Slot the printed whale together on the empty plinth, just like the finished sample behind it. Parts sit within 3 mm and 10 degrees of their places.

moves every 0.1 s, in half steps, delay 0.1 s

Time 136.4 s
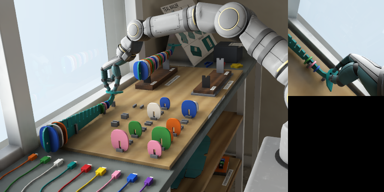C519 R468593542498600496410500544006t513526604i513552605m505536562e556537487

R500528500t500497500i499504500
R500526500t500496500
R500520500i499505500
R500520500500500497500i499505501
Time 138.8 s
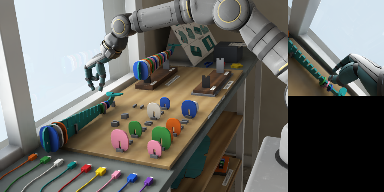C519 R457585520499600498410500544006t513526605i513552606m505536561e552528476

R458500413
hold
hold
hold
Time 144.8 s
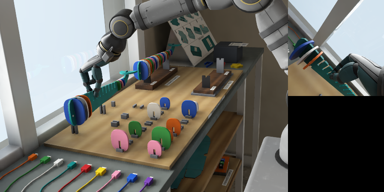C519 R463579494500600501410500543000t512532604i514545606m506538553e560515460

R613486536
R611488546
R606490555501500498500
R603490563
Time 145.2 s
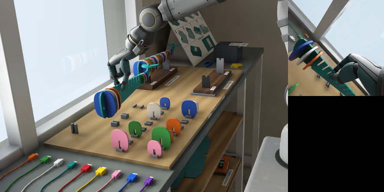C519 R481577499500600501410499544000t512532604i514545606m506538553e573508455

R595490574
R584490584501500498500
R573490595
R564488601502500497500
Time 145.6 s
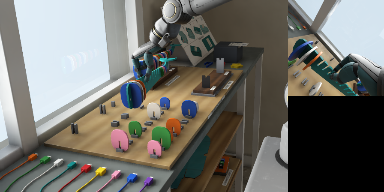C519 R497576510500600502410500544000t512532604i514545606m506538553e579507452

R556490608
R547490611
R539492615
R529492617503500500500
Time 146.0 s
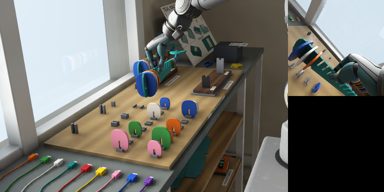C519 R506574527502600503410500544000t512532604i514545606m506538553e579508459

R524492618
R522492614
R520494600
R514494578
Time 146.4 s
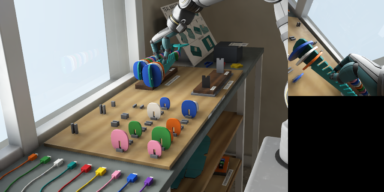C519 R511573546502600503410500543000t512532604i514545606m506538553e576513471

R508496549
hold
hold
hold
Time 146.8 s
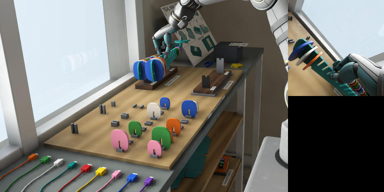C519 R513572556502600504410500544000t512532604i514545606m506538553e575518478

hold
hold
hold
R498498499
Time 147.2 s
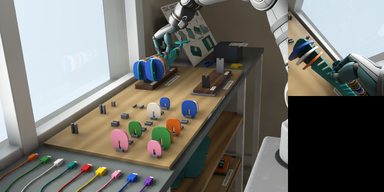C519 R513572556502600504410500544000t512532604i514545606m506538553e575518478

hold
Rt503511496i502489496m500500499
hold
hold
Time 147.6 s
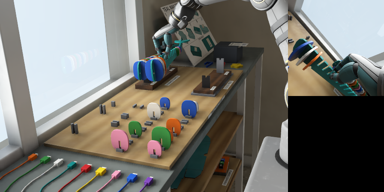C519 R512572556502600504410500544000t512532604i514545606m506538553e575518478

B498497500
B491489500
B481478500
R506498502 B472468499
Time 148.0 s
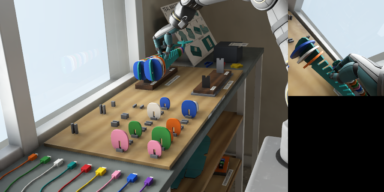C519 R514572557502600504410500544000t513532604i514545606m506538552e577518479

B465460499
B462456499
B461455499
B464458499
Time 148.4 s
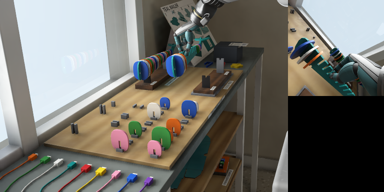C519 R534572565502600504410500544000t513532604i514545606m506538552e596518487

B469463499
B476472500
B485483500
hold
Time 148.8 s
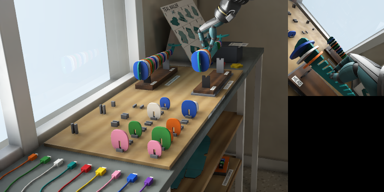C519 R554572574502600504410500544000t513532604i514545606m506538552e615518495

hold
hold
hold
hold
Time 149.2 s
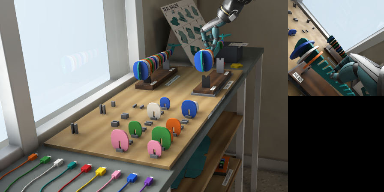C519 R555572574502600504410500544000t513532604i514545606m506538552e617518496

hold
hold
R500508500
R502518501
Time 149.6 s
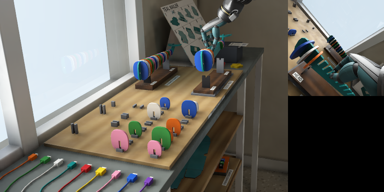C519 R555572575502600504410500544000t513532604i514545606m506538552e617518496

R502524501
R502522501
R500516500
hold
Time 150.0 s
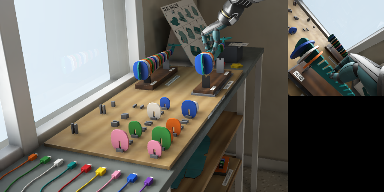C519 R555575575502600504410500544000t513532604i514545606m506538552e617518496

R500504500501500498500
hold
hold
hold
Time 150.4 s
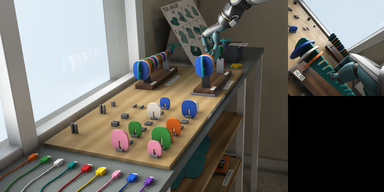C519 R555577575502600504410500544000t513532604i514545606m506538552e617518497

hold
R500500500500502503500
R500502500502502504500
R500504500502504507500
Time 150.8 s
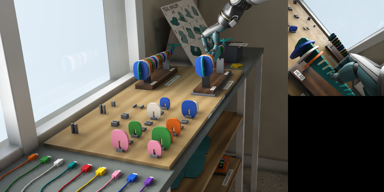C519 R555577575502600504410500544000t513532604i514545606m506538552e617518496

R500504500505504506500
R500506500504504508500
R500506500505504506500
R502506501504504508500
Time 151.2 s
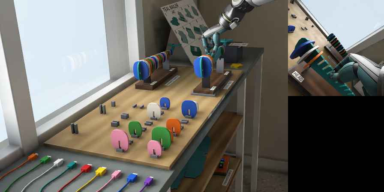C519 R555578575499600506411496546000t513532604i514545606m506538552e618517495

hold
R500500500502502504500
hold
R500500500t501511496i502488495
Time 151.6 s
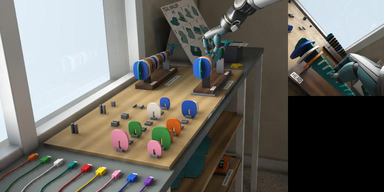C519 R555579575495600508412492547000t513532604i514545606m506538552e619516495

R500500500
hold
hold
hold
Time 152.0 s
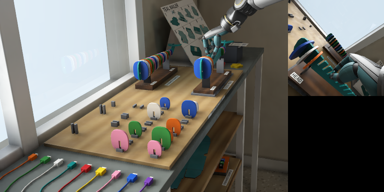C519 R555579575495600508412492548000t513532604i514545606m506538552e619516495

R500504500500502503500
R502510501502504504500
R502512501
R500514500
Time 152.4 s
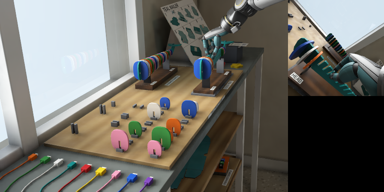C519 R555579575494599509413491548000t513532604i514545606m506538552e619516495

R500514500
R498514499
R500514500
R500514500
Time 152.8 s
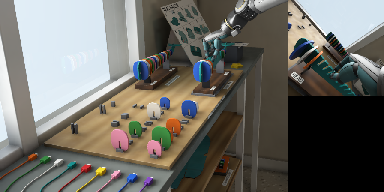C519 R555582575493599509413490549000t513532604i514545606m506538552e620516495

R500514500
R500514500
R498512499
hold
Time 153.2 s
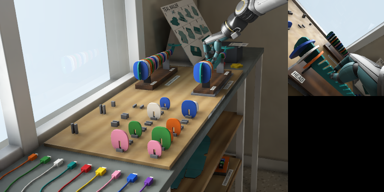C519 R555583575493599510414489549000t512533604i514545606m506538552e620517495

hold
hold
R499510502
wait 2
R500506500
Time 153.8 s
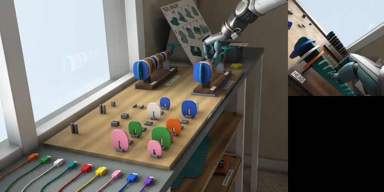C519 R555584575493599510414489549000t512533604i514545606m506538552e620517496

R500500500t502507498i502491497
Rt501503499i501497499
Rt500499500i500501500
R497502500i499501500
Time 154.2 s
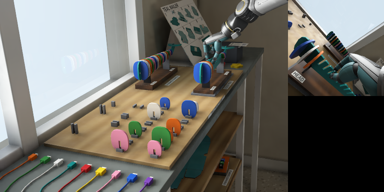C519 R555584575493599509414490549000t513532604i515546606m506538552e620517495

Rt500498500i499502500
Rt500498500
Rt500494500i499507499m500500501
Rt500492500i499508499m500500502
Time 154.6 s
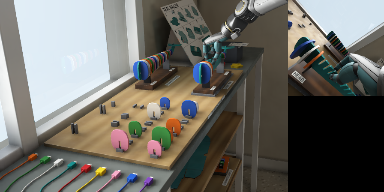C519 R555584575493599509413490549000t512530604i514548606m506538552e620517496

Rt500494500m500500505
Rm500498505
Rm500499506
hold
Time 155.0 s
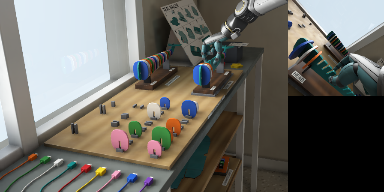C519 R555584575493599509413490549010t512523604i513556605m506536558e620517496

Rm500501504
Rm500500502
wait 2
R500488497t500495500i500505500
R497480490498498499500
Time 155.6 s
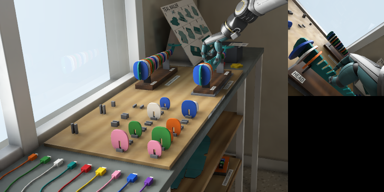C519 R555584575493599509413490549010t512523604i513556605m506536562e620517496

R487484470494494495500
R477496450489492492500
R474506445487490490500
R477508450489492492500
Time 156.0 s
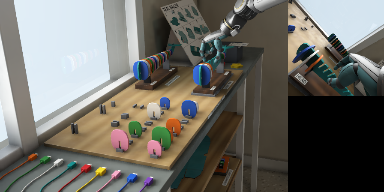C519 R554582571495600507412493547017t512519604i513561605m506536562e619516494

R487514468
R493520482
R496524495
R497526500
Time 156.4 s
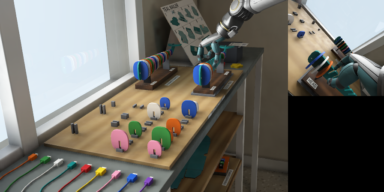C519 R551584564499600502410498544017t512518604i513561605m506536562e618515492

R497524500
R499522502
R500520500m499501502
hold
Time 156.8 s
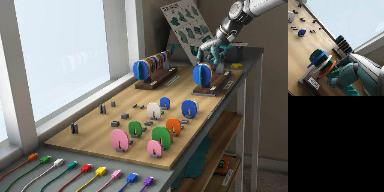C519 R551587564498600502410498544017t512518604i513561605m506536560e617516493

Rm499501503
Rm500501504
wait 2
R501498498m500501505
R502484501m500501506
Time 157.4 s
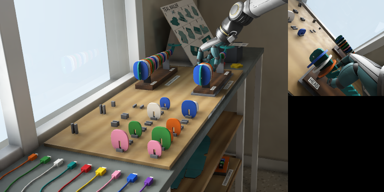C519 R551587565498600503410497544018t512518604i513561605m505537558e617516493

R510478517m500500506
R518478539m500500506
R533486565498500499500m500499501
R543498585m500500498
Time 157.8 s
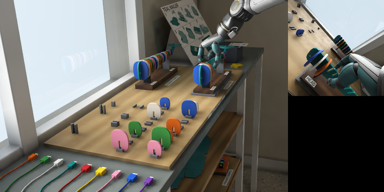C519 R553584568499600502410498544018t512518604i513561605m505537565e618516494

R550506600m500500498
R552512604m500500498
R552512604
R550512600500500500500
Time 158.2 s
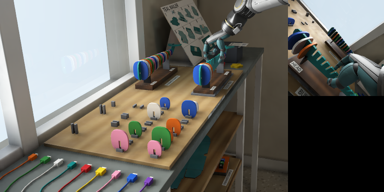C519 R560585583499600501410499544018t512518604i513561605m505537563e618523503

R543510585
R535510567
R521512541
R512518521
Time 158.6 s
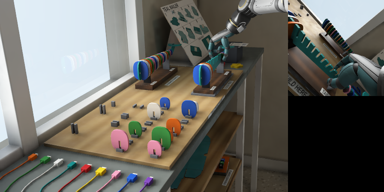C519 R567587597499600500410499544018t512518604i513561605m505537562e618535513

R502520507
R499522502500500500500
R497520500
R497522500
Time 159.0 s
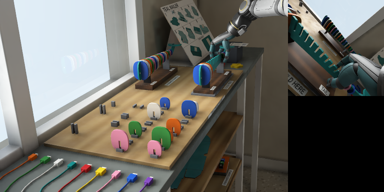C519 R568589599499600501410499544018t512518604i513561605m505537561e618538515

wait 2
Rm500500504
Rm499499505
Rm499499506
hold
R501506498m500500506
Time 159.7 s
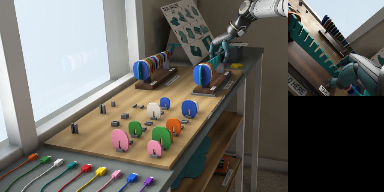C519 R567590599499600502410498544018t512518604i513561605m505536559e618538516

R501484498
R498452496m500501506
R495412494m500501505
R485398471501500498500t500497500i500502500m500500501
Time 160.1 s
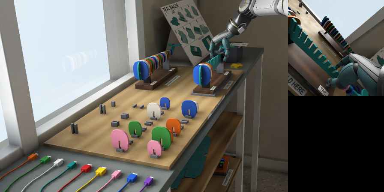C519 R567586599499600500410499544018t512518604i513561605m505536565e618538515

R468418433504500498500m500500498
R452452398505500496500
R441478375505500496500
R439492369505500496500m500500499
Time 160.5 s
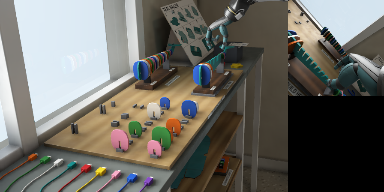C519 R562574588501600503410499544021t512516604i513563605m505536564e617528508

R439498366505500496500m500500499
R439500366506500495500
R439500366506500495500
R439500366505500496500
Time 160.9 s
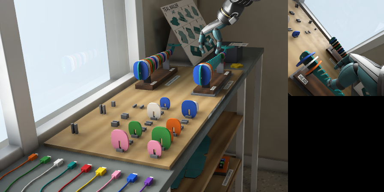C519 R552573567503600507410499544022t512515604i513563605m505536563e617515491

R439500369505500496500
R439502369505500496500
R439508369506498495500
R439516369505498496500
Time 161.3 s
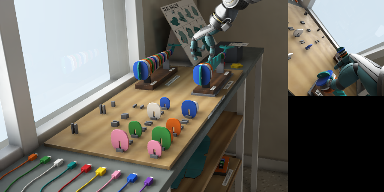C519 R543573545505599510410500545022t512515604i513563605m505536563e618509478

R438524370505500496500
R438528370507500498500
R438530370507500498500
R439530371507500498500
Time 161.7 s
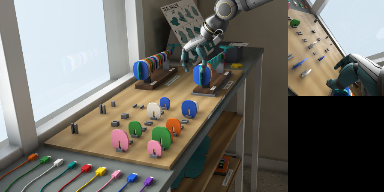C519 R533577524507599514410500544022t512515604i513563605m505536563e619507470

R439530371505500496500
R438530373505500496500
R438530373505500496500
R438530373507500498500
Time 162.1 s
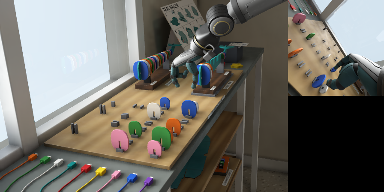C519 R523582503509598518410500544022t512515604i513563605m505536563e616507467

R439530371507500498500
R441534373507500498500
R443540379505500496500
R454546402504500498500
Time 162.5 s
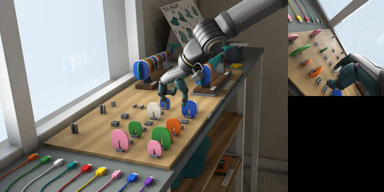C519 R514587482511597522410500544022t512515604i513563605m505536563e607510465

R468548433
R484542465
R494528485
R498514496500500500500
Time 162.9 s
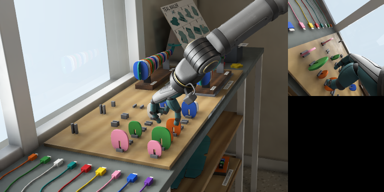C519 R509594471511597523410500544022t512515604i513563605m505536563e598514462

hold
R500500503
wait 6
R500500503
hold
hold
R502512501
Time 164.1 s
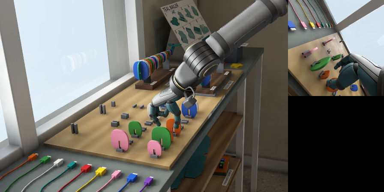C519 R509596471511597523410500544022t512515604i513563605m505536563e597514462

R502526501
R501536498500502500500
R501536498
R501526498
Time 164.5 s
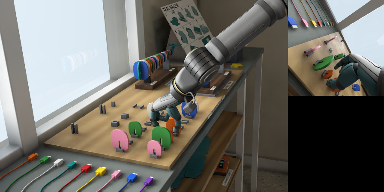C519 R509599471512597523410500544022t512515604i513563605m505536563e596515462

hold
hold
Rt501502500i500498500
Rt501505500i500496500
Ri500496500
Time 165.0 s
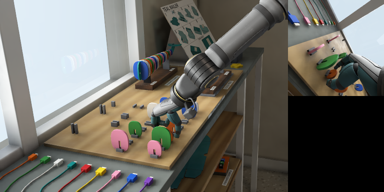C519 R509602470512597523411500545021t512516604i513563605m505536563e595516461

Rt500504500i500496500
Rt500503500i500496500
Rt500501500i500498500
Rt500504499i500496499m500500499
Rt501510498i501490498m500500497
